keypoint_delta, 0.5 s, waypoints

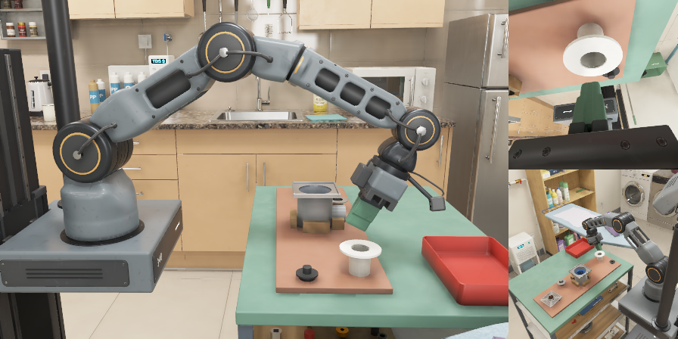R 183 288 755, -47 88 2, -5 0 -100, 0. Base. Camera 399, 0 25 97, 100 1 0

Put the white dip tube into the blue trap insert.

R501509496500500499500499499 B500500500
